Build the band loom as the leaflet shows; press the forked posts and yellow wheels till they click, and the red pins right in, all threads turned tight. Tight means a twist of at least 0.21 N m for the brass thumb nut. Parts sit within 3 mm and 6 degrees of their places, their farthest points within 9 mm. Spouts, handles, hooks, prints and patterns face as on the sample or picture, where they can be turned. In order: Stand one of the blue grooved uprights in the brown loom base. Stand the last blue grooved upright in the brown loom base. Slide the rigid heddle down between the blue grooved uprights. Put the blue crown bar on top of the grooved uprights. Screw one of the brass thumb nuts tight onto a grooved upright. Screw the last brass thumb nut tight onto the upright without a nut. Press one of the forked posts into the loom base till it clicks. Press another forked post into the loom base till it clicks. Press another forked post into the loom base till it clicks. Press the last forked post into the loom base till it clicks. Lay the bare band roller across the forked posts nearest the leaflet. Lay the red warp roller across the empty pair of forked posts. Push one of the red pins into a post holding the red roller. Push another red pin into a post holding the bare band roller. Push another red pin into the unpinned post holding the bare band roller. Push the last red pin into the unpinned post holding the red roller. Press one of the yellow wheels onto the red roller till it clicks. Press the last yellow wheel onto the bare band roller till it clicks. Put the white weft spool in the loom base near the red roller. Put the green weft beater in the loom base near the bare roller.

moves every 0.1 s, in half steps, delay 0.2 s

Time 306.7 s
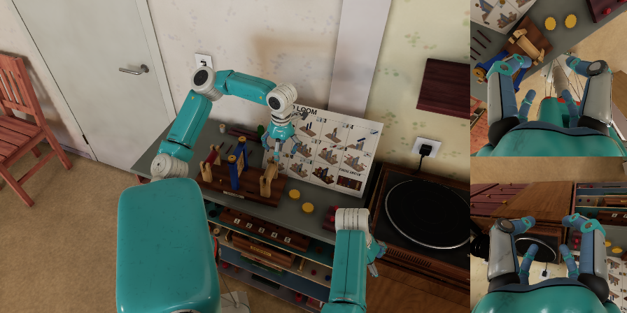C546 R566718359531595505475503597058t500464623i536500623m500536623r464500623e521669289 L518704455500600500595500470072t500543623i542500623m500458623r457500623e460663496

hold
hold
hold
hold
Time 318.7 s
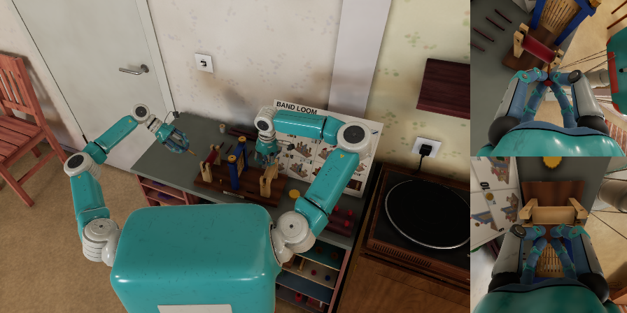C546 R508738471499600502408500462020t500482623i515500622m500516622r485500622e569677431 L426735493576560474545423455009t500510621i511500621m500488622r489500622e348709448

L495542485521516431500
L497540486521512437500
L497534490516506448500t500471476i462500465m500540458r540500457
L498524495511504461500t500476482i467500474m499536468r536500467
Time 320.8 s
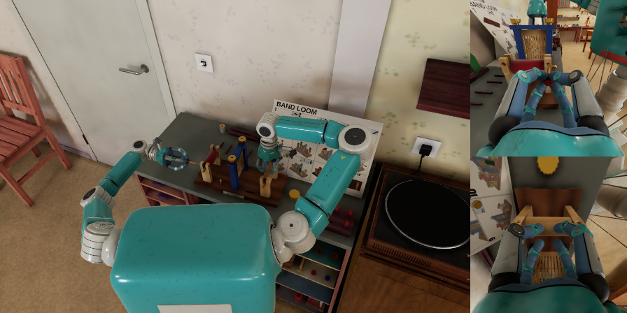C546 R509745469500600499408500460027t500480623i520500623m500520623r480500623e570680431 L425749489594500465476429434009t500511622i512500622m500488622r489500622e350745440

R501524498
R503528499
R503528497r499500501
R503528497i500500502m500500501
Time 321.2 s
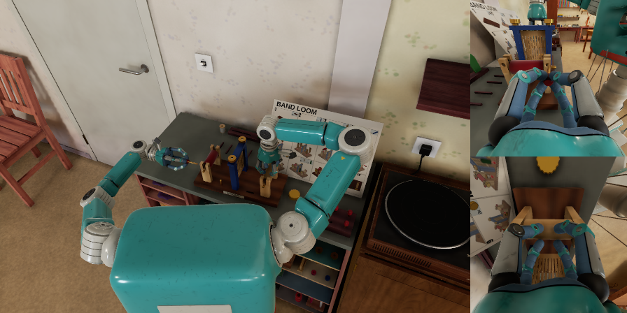C546 R509747469499600500408500461027t500480623i520500622m500520622r480500623e571682432 L425748489594500465476430433009t500511622i512500622m500488622r489500622e350745440

Rt500504499i497500500m500495499r505500499
Rt500510496i489500496m500487495r513500495
Rt500515492i481500491m500480490r520500489
L506498500499498502500
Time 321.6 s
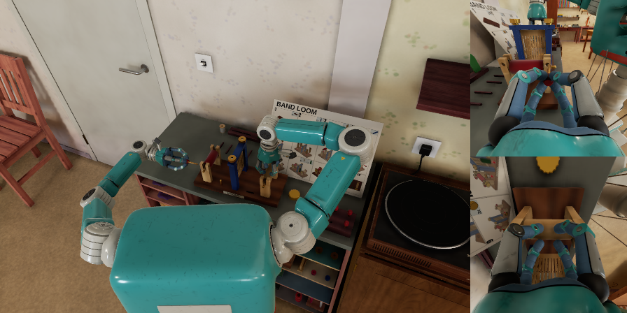C546 R509747469499600501408499461027t500480623i520500622m500520622r480500622e571682432 L425748488594500465476429433009t500511622i512500622m500488622r489500622e350745440

Rt500512494i484500493m500484492r516500492 L511500500500496504500
Ri494500498m500488496r505500499 L511502500500496504500
Rt500504499i503500502m500500502r497500503 L509502499501496503500e494496500
Rt500500501i509500505m500505505r492500505 L510500497
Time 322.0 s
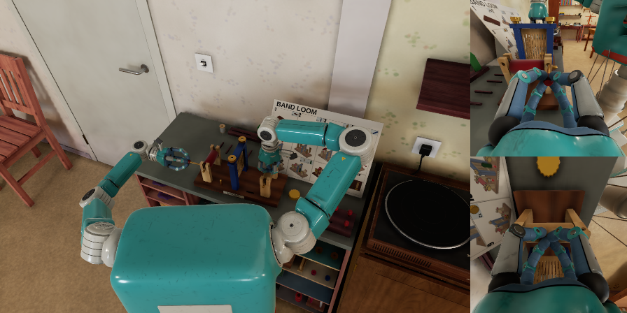C546 R510748469500600501408500462008t500486619i506500615m500508615r496500615e571682431 L426749488594502467478429433009t500511622i512500622m500488622r489500622e350745440

Rm500506505 L512498498
Rr492500505 L512500496
Rt500500501 L515498495
Rt500499502i508500505m500508505r491500505 L523498492t500473479i465501471m500537465r537501464
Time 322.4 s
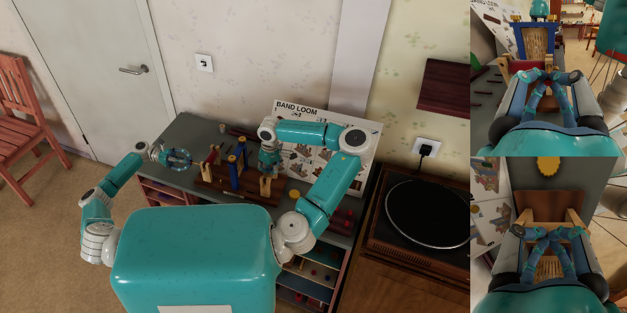C546 R510748469500600501408501461009t500486620i509500616m500508616r494500616e571682431 L429749488595503469480429432009t500511622i512500622m500488622r489500622e349745439

Rt500498502i508500505m500509506r490500506 L529498488t500471475i462501465m500540459r539501458
Rt500497502i509500505m500510506r490500506 L531498487t500469471i460501459m500541453r541501452
Ri509500505m500510506r489500506 L531498487i460501459
Rt500496502i510500505m500511506 L533498487t500469472i460501459
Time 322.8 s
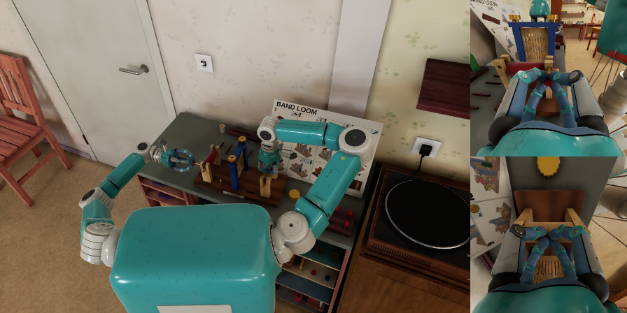C546 R510748469500600501408501461009t500485620i510500617m500508616r493500616e571682431 L431749487595503469480429432009t500510621i511500622m500488621r489500622e349746439

Rr488500506 L533498487i460501460r541501453
Ri510500505m500512506 L531498487
Rm500511506r489500506 L531498487
L529498488
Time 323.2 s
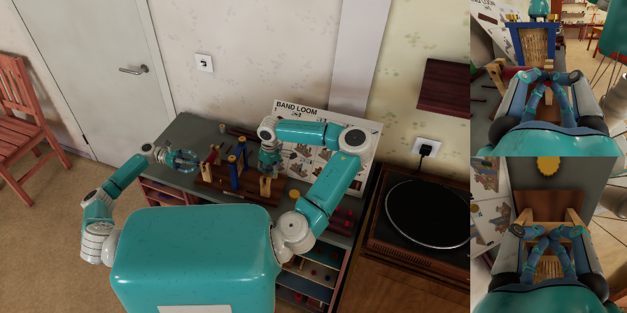C546 R510748469500600501408500461013t500482622i511500617m500508616r493500616e571682431 L436749485595503469480429432009t500510621i511500621m500488621r489500621e351747439

Rr489500506 L526498489i460500455m500541455r541500454
Ri508500505m500510506 L527498487
R499524497t500503499i503500503m500506504r494500504 L526498489
Rt500505498i501500502m500504503r496500503 L516498493
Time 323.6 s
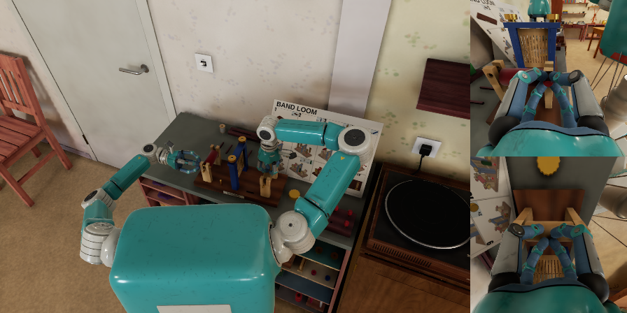C546 R509747469500600500408500461015t500481622i513500618m500509617r492500617e571682431 L438749484595503470481429432008t500510621i511500621m500488621r489500621e351747439

L506498496
Ri500500502m500503503 L506498496
hold
hold
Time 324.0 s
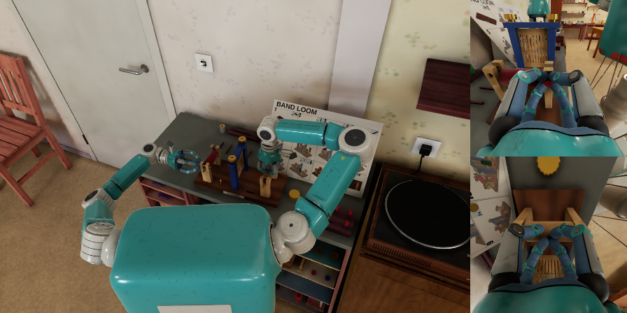C546 R510747469500600500408500461015t500481622i513500618m500509617r492500617e571682432 L438749484595503469480429432009t500510621i511500621m500488621r489500621e351747439

Rt500505498r497500503 L503498497t500482488i474500482m500527481r527500481
Rt500506498i498500502m500501503r498500503 L503498499t500501500i499500500m500501500r501500500
Ri499500502m500502503 Lt500501500i501500500m500499500r499500500
L503498497t500502500i502500500m500498500r498500500
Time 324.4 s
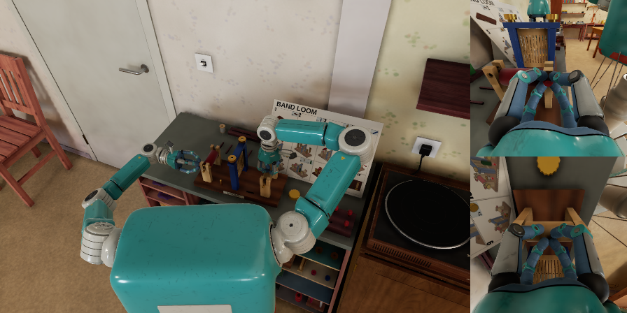C546 R510747469500600500408500461015t500481622i513500618m500509617r492500617e571682432 L438749484595503469480429432009t500511621i512500621m500488622r489500622e351747439

Ri501500502m500504503r496500503 Lt500503499i502500499m500498499r497500499
Rt500504499i502500503m500505504r495500504 Lt500507501i505500500m500495500r493500500
Rt500503499i504500503m500507504r493500504 Lt500507501i507500500m500494500r491500500
Rt500502500i505500504m500508505r492500505 Lt500506502i508500501m500494501r493500501
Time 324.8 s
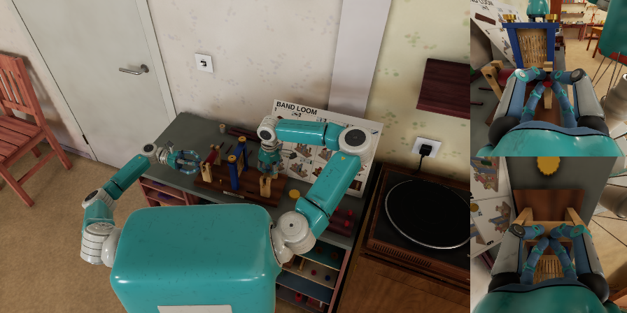C546 R510747469500600501408500461014t500482622i513500618m500509617r492500617e571682432 L438749484595503469480429432016t500514621i515500622m500484622r486500622e351747439

Li508500502m500494501
R499514497t500499500i507500504m500510505r490500505 L493500506i503500501m500495501
R499500497t500496501i510500505m500513506r486500506 L486500507i500500501m500497501
R499484497t500492501i513500505m500516506r483500506 L482498508t500501500m500500501
